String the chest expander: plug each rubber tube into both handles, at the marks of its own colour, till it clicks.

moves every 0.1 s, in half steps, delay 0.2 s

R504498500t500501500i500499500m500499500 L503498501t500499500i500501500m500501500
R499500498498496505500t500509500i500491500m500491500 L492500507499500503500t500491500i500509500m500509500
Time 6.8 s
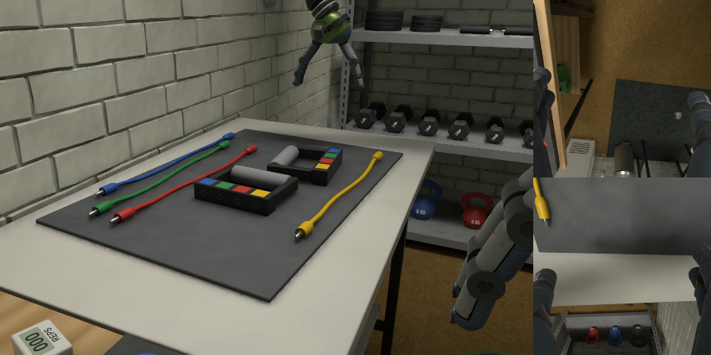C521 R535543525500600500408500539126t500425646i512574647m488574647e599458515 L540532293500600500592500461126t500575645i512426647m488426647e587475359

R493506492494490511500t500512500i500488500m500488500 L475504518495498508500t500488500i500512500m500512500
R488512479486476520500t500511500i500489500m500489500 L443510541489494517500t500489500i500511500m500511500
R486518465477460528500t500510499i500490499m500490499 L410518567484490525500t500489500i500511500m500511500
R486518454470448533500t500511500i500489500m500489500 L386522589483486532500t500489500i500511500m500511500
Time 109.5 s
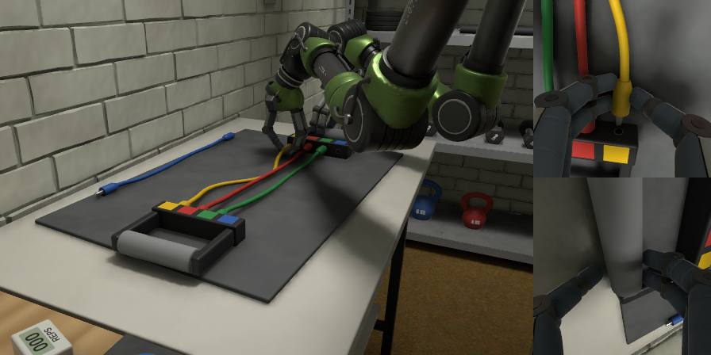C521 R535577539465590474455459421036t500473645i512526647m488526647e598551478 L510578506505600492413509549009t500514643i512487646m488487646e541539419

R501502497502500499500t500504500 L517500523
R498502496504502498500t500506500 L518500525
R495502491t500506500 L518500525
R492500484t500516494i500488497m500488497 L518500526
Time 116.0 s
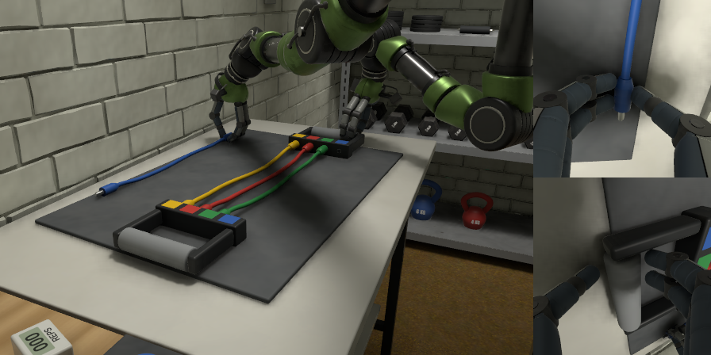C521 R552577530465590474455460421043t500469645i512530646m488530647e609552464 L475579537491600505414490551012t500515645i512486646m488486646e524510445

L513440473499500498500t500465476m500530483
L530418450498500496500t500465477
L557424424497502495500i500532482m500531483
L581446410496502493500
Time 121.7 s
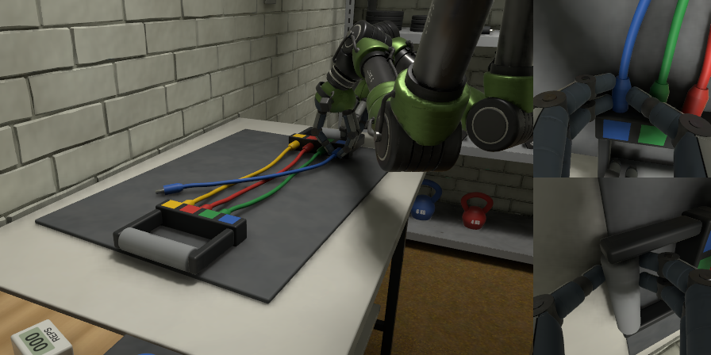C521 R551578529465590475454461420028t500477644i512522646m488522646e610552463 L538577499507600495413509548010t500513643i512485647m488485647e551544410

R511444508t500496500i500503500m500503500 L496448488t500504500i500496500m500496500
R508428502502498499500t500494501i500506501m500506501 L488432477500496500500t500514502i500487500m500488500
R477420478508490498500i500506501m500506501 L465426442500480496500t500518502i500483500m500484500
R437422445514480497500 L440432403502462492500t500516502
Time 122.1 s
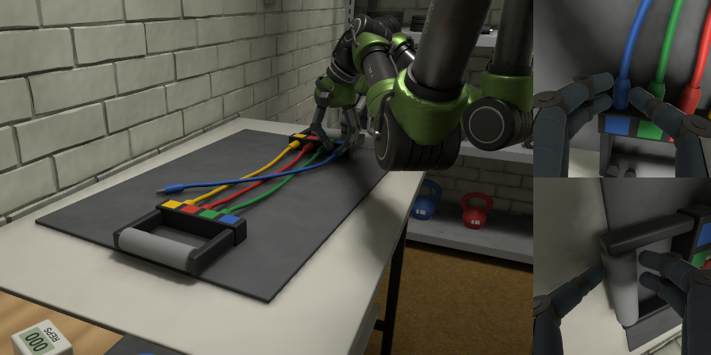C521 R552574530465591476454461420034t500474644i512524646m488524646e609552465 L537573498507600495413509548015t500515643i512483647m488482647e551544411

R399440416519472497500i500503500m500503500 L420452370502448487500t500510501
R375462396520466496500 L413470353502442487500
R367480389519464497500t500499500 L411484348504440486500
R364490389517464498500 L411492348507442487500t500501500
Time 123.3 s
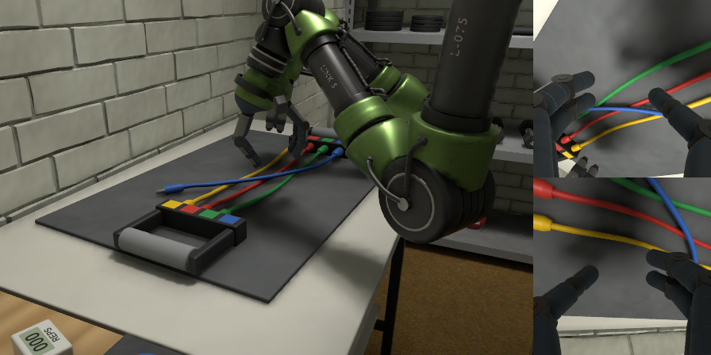C521 R498560487484598486496486401046t500468645i512531646m488531646e577547470 L498561435519596520408525469051t500535646i512466647m488467647e550552374

R362508390510476485500 L411512348510438488500
R363508391512474489500 L412516347511438490500
R365510390515470494500 L412518347511438492500
R370512395514470497500 L415520353512440496500
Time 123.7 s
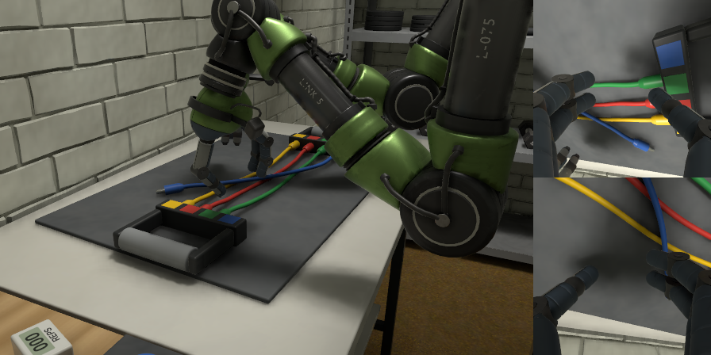C521 R478561472495599490507490401046t500468645i512531646m488531646e561540465 L485562414517594530423532445051t500535646i512466647m488467647e552552372

R389516410513472500500 L428522373510448497500
R415518429509478500500 L445522400507460501500
R449514459 L468516440503474501500
L485508472
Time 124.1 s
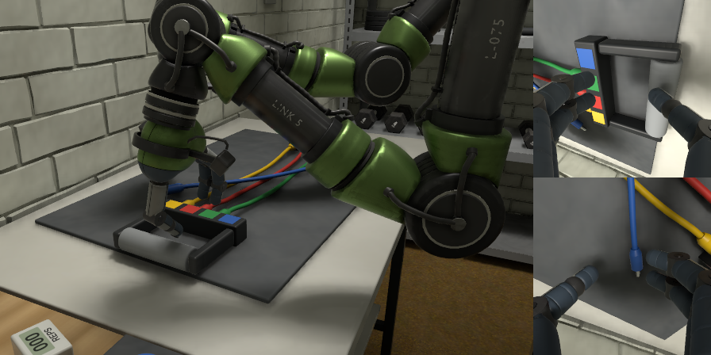C521 R457563454500600498523498403046t500468645i512531646m488531646e543526455 L471565391509590542446540426051t500535646i512466647m488467647e549552372

hold
hold
hold
hold
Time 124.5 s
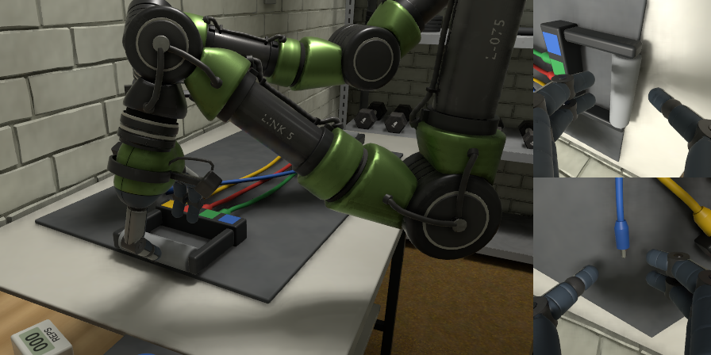C521 R450565449501600500528500404046t500468645i512531646m488531646e539521452 L467567383505590544455541421051t500535646i512466647m488467647e548552372

hold
hold
R504498503 L504498503
hold
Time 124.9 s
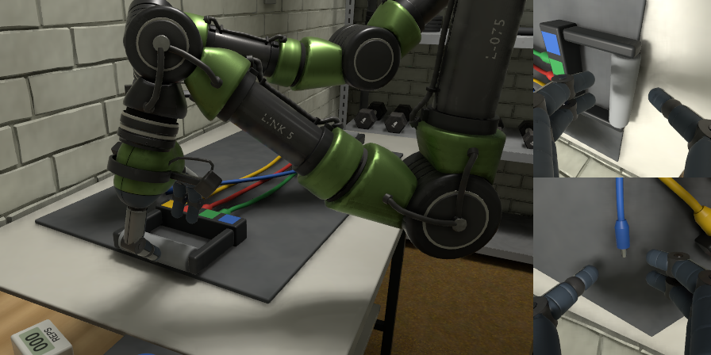C521 R450565449500600500528500404046t500468645i512531646m488531646e539521452 L466567383504590543455541421051t500535646i512466647m488467647e548552372

hold
hold
hold
R516522505t500504500i500495500m500495500 Lt500496499i500504499m500503499
R531546506501502502500 Lt500482495i500514497m500514497
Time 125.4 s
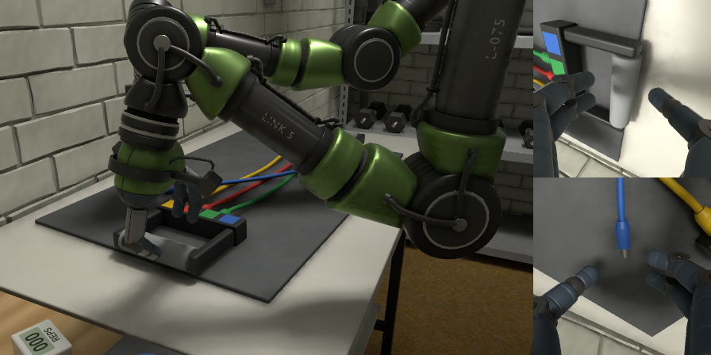C521 R450565449500600500528500404046t500468645i512531646m488531646e539521452 L467567384504590543455541421051t500535646i512466647m488466647e548552372

R538566507 Lt500495499i500504499m500504499
R537570505t500504500i500496500m500496500 Lt500481495i500515497m500515497
R524556503t500504500i500496500m500496500 Lt500507502i500496501m500496501
R514538501i500496500m500496500 L501498502t500507502
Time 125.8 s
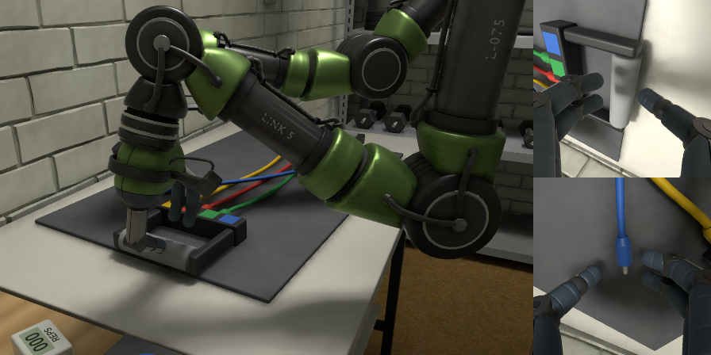C521 R454573450500600500527500404038t500472645i512526646m488526646e542525452 L467567384504590543455541421033t500524643i512474645m488474645e548552372

Rt500504500i500496500m500496500 Lm500492502
R503508501t500504500i500496500m500496500
Ri500496500m500496500
R503502501t500504500i500496500m500496500
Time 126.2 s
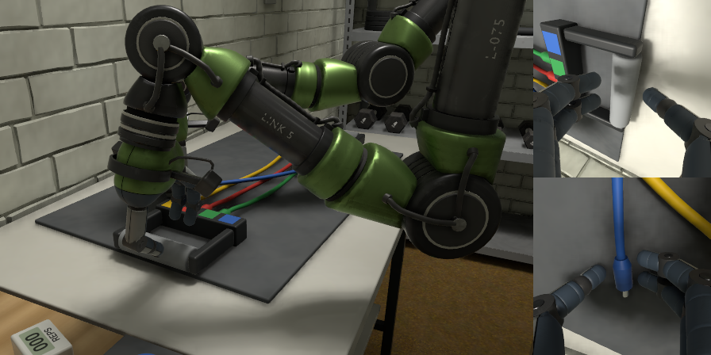C521 R456579450500600500527500404029t500476645i512522646m488522646e545528453 L466567384504590543455541421041t500530645i512471646m488471646e548552372

Rt500504500i500496500m500496500
R503502501i500496500m500496500
Rt500504500i500495500m500496500 L503500501
Ri500495500m500496500
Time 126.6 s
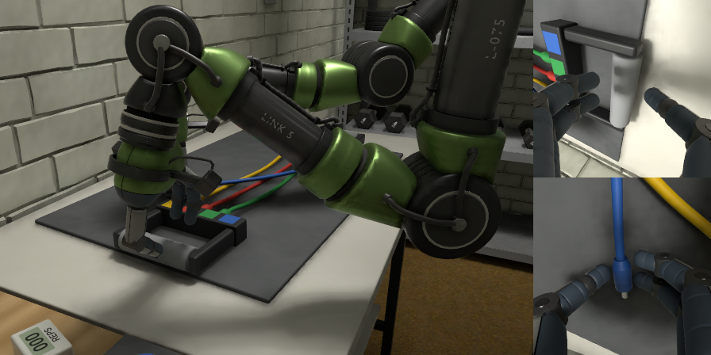C521 R456579450500600500527500404020t500481645i512519647m488518646e545528453 L467567384504590543455541421043t500530645i512471646m488471646e547552372

Rt500504500i500495500m500496500
R502502504t500499500i500494500m500501500
R502488504m500501500
R504472503500498500500t500498500i500493499
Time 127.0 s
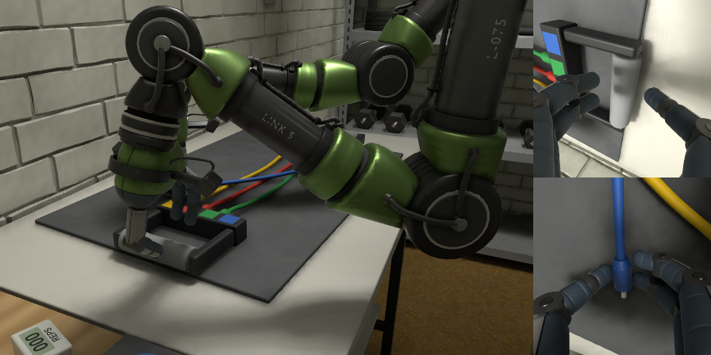C521 R456579450500600500528500404016t500483645i512518647m488515647e545528453 L467567384504590543455541421043t500530645i512471646m488471646e548552372

R512442493500486500500i500493499
R527422483497472499500t500508497i500494497m500493497
R552426466496458497500t500524488i500484492m500481492
R571446454496452497500t500537477i500474485m500472485
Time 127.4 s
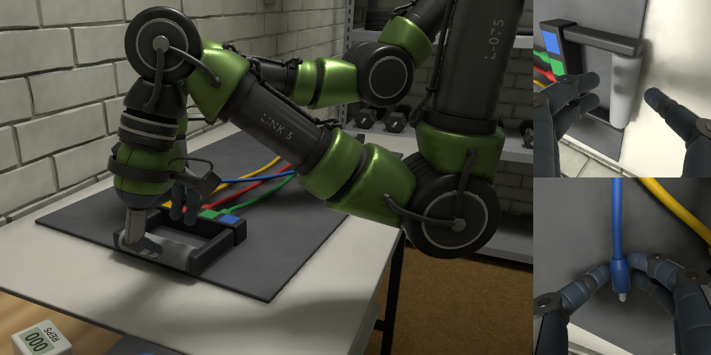C521 R457574450500600500531500405017t500481645i512513647m488516647e545528453 L466567384505590543455541421043t500530645i512471646m488471646e548552372

R584472444496450497500t500537476i500470483m500472485 L505508504
R588490440496448497500t500535478i500469483 L506520511
R592502438495448496500 L509538518
R591510436495448496500t500534479 L510548519
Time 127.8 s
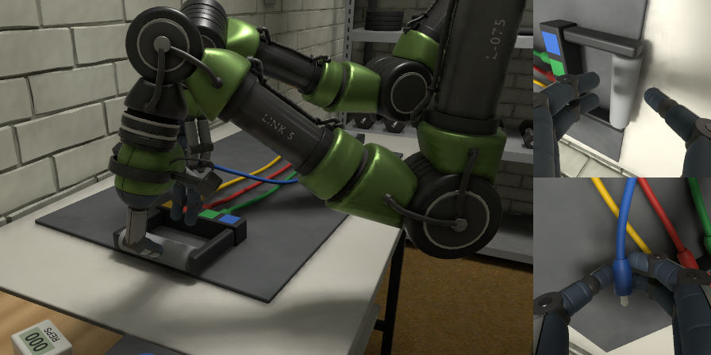C521 R467566442501600498554498416010t500486643i512513646m488512645e554534452 L467568384504590543455541421043t500530645i512471646m488471646e548552372

R589518437497448495500 L512546519
R584526437497450495500 L509538513
R576536442497454495500 L506522508501500502500
R563544448497460495500
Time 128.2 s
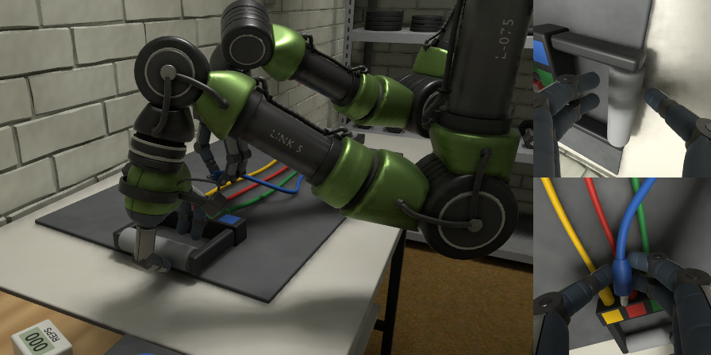C521 R481567432504600497576495435010t500486643i512513646m488512645e566541452 L468575387505590543455541421043t500530645i512471646m488471646e552552372

R545548461498472496500
R529548473
R515534485
R506520494
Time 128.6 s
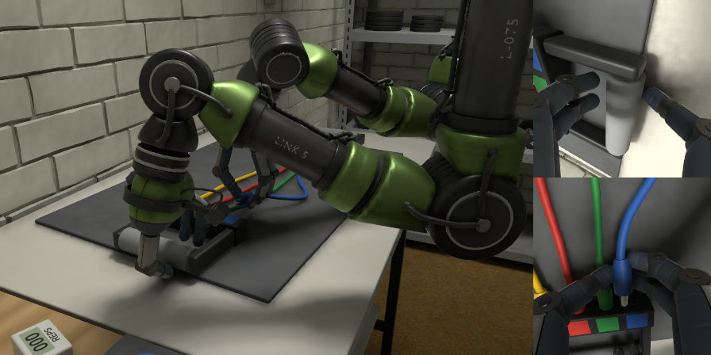C521 R491574423507600497588492453010t500486643i512513646m488512645e575545452 L468577387504590544455541421043t500530645i512471646m488471646e554552372

hold
hold
hold
hold
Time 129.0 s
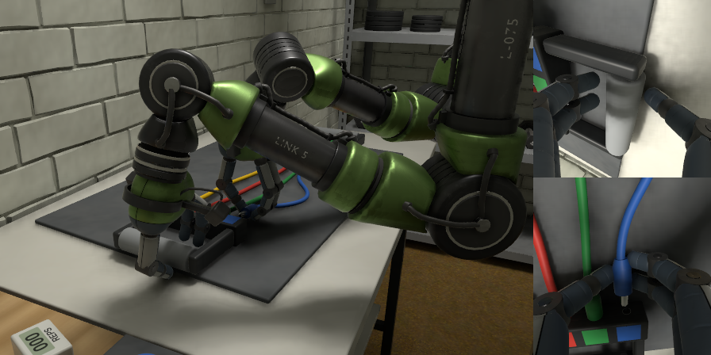C521 R492578422508600497588492454010t500486643i512513646m488512645e577546453 L468577387504590544455541421043t500530645i512471646m488471646e554552372

hold
R498498496507498496500 L504498495t500496500i500503500m500504500
R497498490516498492500 L507498492i500504500m500505500
R494498485523496488500 Lt500496500
R495500482525496487500 Lt500496500i500504500m500505500
R493500479518496491500 L504500498t500496500i500504500m500505500
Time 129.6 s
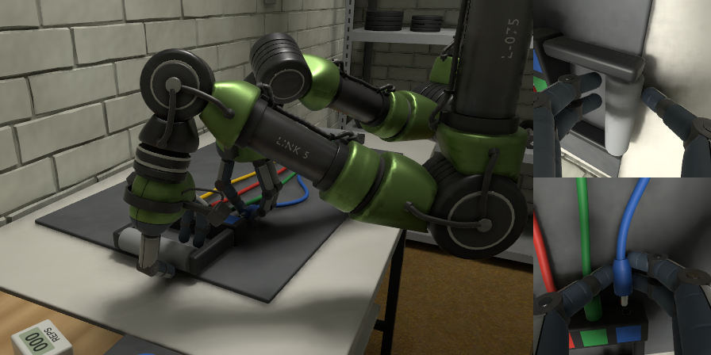C521 R492578421510599502589492454010t500486643i512513646m488512645e576545451 L469577387504590544455541421037t500527645i512473646m488474646e554552372

R491500478 Lt500496500i500504500m500501500
R490498476 L503500501498500501500t500496500i500499500m500499500
R487498475t500533480i500468482m500471484 L504502503496500502500t500493498i500505499m500507498
R486498473 L506502508t500477490i500517494m500520493
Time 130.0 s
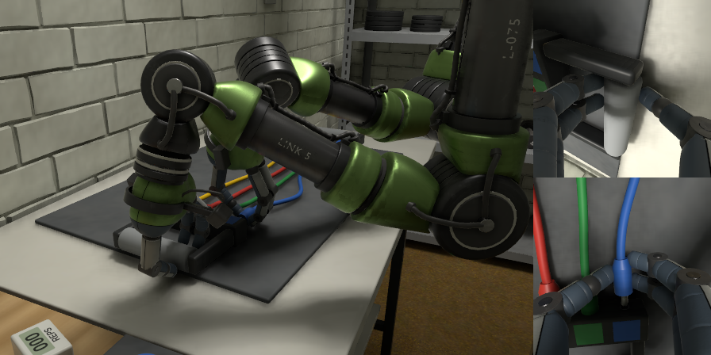C521 R490578418515598512589491455010t500486643i512513646m488512645e570542446 L469577386504590544455541421031t500524645i512476646m488476647e555552372

R485498472 L510502515t500464480i500529488m500530487
R484498470498496501500 L512500519t500461476i500530487m500531486
R485500472498494501500 L513500520i500527489m500528488
R503498501500500500500t500534478i500469483m500472485 L503498501500500500500t500459477i500526488m500527487
